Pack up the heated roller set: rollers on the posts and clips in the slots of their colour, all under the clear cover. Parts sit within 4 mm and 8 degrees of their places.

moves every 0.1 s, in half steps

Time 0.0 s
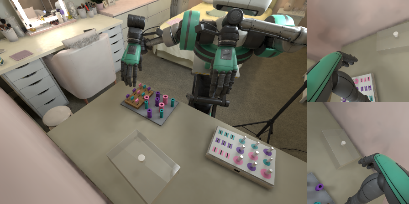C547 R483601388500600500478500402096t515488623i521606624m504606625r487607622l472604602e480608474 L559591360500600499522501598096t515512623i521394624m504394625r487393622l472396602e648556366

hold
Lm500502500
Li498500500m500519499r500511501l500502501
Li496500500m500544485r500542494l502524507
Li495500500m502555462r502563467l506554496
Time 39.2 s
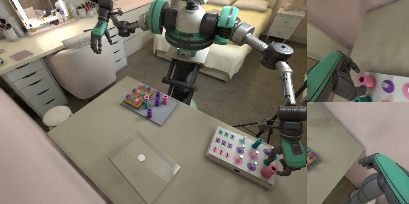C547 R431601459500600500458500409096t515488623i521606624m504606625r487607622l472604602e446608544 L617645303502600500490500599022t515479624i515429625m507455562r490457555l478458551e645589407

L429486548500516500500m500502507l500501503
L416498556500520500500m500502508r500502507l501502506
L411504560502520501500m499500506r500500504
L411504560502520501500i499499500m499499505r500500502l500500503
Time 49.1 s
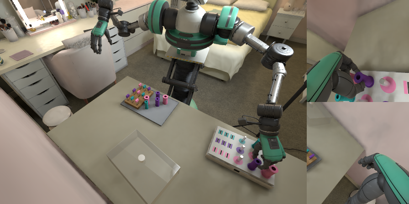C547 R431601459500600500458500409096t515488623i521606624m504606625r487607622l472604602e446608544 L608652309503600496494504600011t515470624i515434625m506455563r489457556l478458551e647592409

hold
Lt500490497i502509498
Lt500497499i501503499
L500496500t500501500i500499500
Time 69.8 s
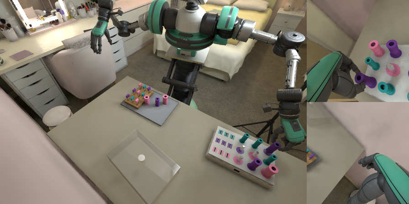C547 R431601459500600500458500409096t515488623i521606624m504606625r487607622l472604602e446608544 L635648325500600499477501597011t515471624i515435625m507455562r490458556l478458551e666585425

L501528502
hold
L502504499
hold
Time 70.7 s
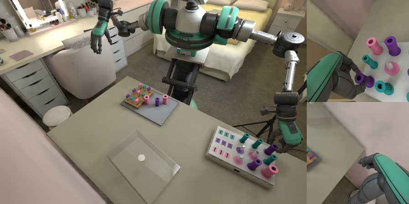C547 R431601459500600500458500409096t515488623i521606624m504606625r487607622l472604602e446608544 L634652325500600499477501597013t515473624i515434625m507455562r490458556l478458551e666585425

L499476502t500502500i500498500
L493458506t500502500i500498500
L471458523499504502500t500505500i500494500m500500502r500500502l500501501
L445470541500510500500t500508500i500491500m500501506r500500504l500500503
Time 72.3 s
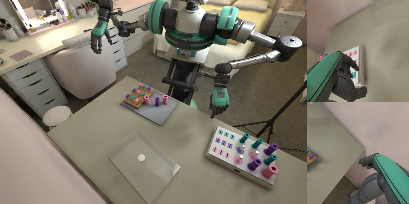C547 R431601459500600500458500409096t515488623i521606624m504606625r487607622l472604602e446608544 L575646371501600499515501599027t515483624i515424625m506457574r490460566l479461560e661588420

L412504568500516500500
L412504568502518501500
L412504568502518501500e435524457
L411504566500516500500e426524455
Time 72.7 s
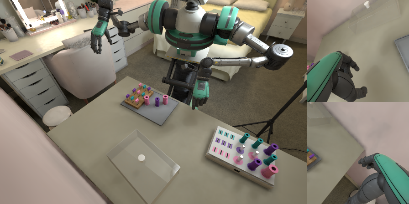C547 R431601459499600500458500409096t515488623i521606624m504606625r487607622l472604602e446608544 L556647385500600500528500596027t515483624i515424625m506457574r490460566l479461560e649593411

L410504568500516500500e417526458
L410506568500518500500e412528463
L412504568500518500500e408526471
L413504565500516500500e403524476
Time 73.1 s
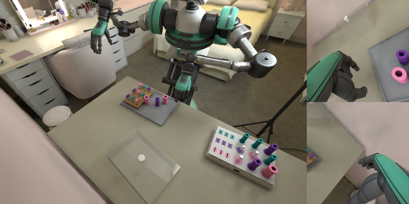C547 R431601459499600500458500409096t515488623i521606624m504606625r487607622l472604602e446608544 L534648402501600499541500591027t515483624i515424625m506457574r490460566l479461560e630599402

L415506565500516500500e404522485
L420510561500516500500e408522492
L441520547500512500500e435520498
L466530527
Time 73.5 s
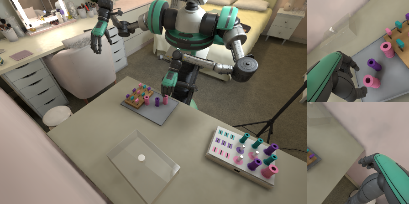C547 R431601459500600500458500409096t515488623i521606624m504606625r487607622l472604602e446608544 L519652414501600499550500587027t515483624i515424625m506457574r490460566l479461560e611604400

L486520510501502502500
L499508502
hold
hold
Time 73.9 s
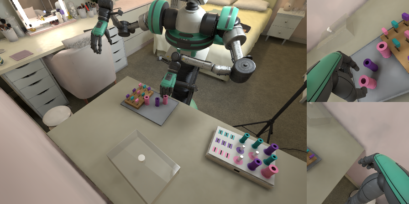C547 R431601459499600500458500409096t515488623i521606624m504606625r487607622l472604602e446608544 L518654414501600500550500586027t515483624i515424625m506457574r490460566l479461560e609606401

L504512499
L506524498
L506530498
L502528499
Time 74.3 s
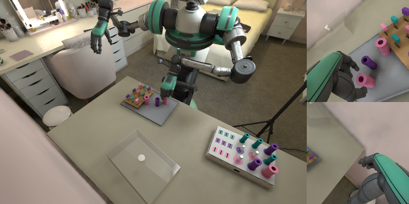C547 R431601459500600500458500409096t515488623i521606624m504606625r487607622l472604602e446608544 L519658414501600500550500586027t515483624i515424625m506457574r490460566l479461560e610607402

L500516500
L500504500
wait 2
Lt500495500i500505500
hold
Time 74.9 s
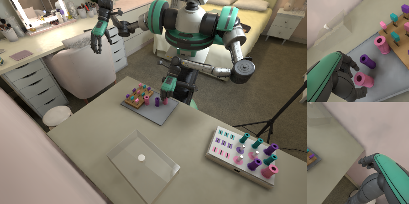C547 R431601459500600500458500409096t515488623i521606624m504606625r487607622l472604602e446608544 L519660414501600500550500586026t515482624i515425625m506457574r490460566l479461560e611608402

Li500505500
Lt500496500i500505500
Li500505500
Lt500497500i500505500
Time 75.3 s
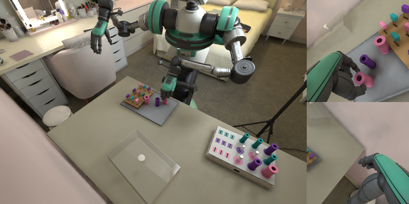C547 R431601459500600500458500409096t515488623i521606624m504606625r487607622l472604602e446608544 L519660414501600500550500586017t515477624i516431626m506457574r490460566l479461560e611608402

Lt500496500i500505500
Lt500498499i500503499
Lt501492498i501508497m500500498r500500498l500499498
Lt501487497i501513496m500500497r500500497l500500497
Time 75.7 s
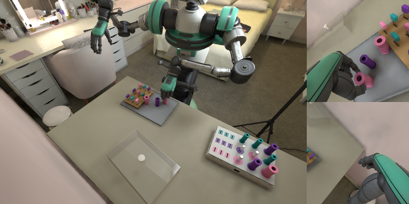C547 R431601459500600500458500409096t515488623i521606624m504606625r487607622l472604602e446608544 L519660414501600500550500586016t515476624i516433625m506457573r490460565l479461559e611608402

L503488497t501486497m500500497
L507464494m500500497r500500497l501500497
L523454479500498500500i502513497m500500497r500500497e526470490
L549460454500490500500m500500497l501499498
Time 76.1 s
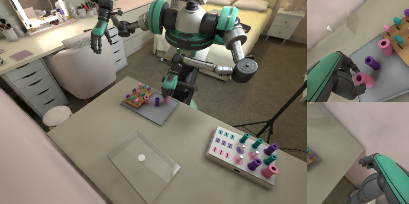C547 R431601459500600500458500409096t515488623i521606624m504606625r487607622l472604602e446608544 L521655412501600499550500587015t515475624i515433625m506457569r491460561l479461555e613605401

L568470434500486500500m500500497r499500497l500500498
L577478427500486500500
L580482424500484500500m500500497r500499497l500500498
L580482424500484500500e583466521
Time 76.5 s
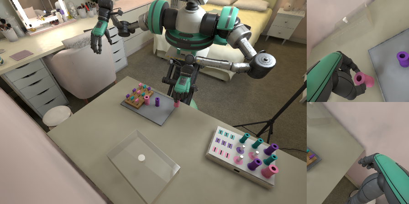C547 R431601459500600500458500409096t515488623i521606624m504606625r487607622l472604602e446608544 L537649396500600499540501592015t515475624i515434625m506457566r490460559l479461553e632599403

L580484424499484498500e578464525
L579484422499486498500m500499498r499499499l500499499
L581484422500486500500
L582484424500484500500
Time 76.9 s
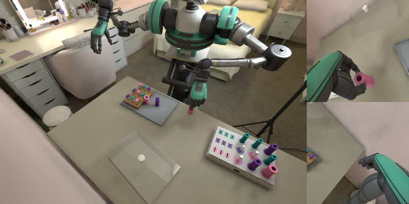C547 R431601459500600500458500409096t515488623i521606624m504606625r487607622l472604602e446608544 L555646380501600499529500596015t515475624i515434625m506456563r490459557l479460552e648593410

L580482424500484500500t500487497m500499499r500499499l500499499
L577482423498484501500
L579484422498484499500
L582484424499484498500
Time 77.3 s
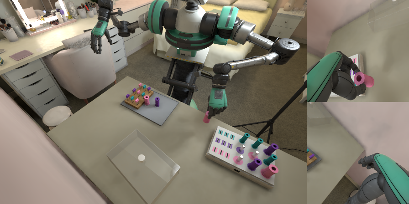C547 R431601459500600500458500409096t515488623i521606624m504606625r487607622l472604602e446608544 L570642365500600499519501598015t515475624i515434625m506455563r490458556l478459551e657589416

L580482424500484500500
L580482424498486501500
L580484424498486501500
L579484422498484501500e506486505
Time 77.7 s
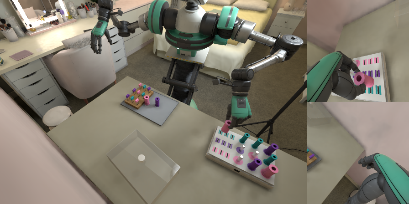C547 R431601459500600500458500409096t515488623i521606624m504606625r487607622l472604602e446608544 L590638346501600499507501600015t515475624i515434625m506455562r490458556l478459551e662586420

L579482422499484498500
L580482424499486498500
L577486427498486501500
L573490430498484501500
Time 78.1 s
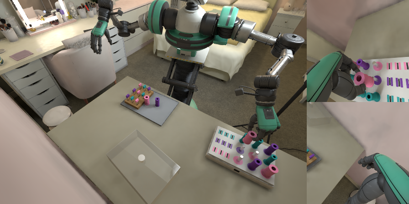C547 R431601459500600500458500409096t515488623i521606624m504606625r487607622l472604602e446608544 L605635331501600499497501600015t515475624i515434625m506455562r490458556l478459551e661585420

L557502446498488499500
L532520468498494499500
L513526486
L505514496
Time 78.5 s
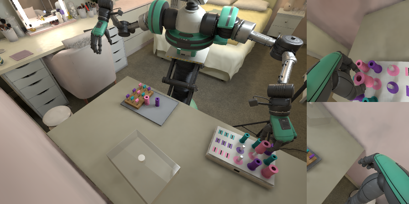C547 R431601459500600500458500409096t515488623i521606624m504606625r487607622l472604602e446608544 L615638321501600499490501599015t514475624i515434625m506455562r490458556l478459551e659586418

hold
hold
hold
hold
L496504499
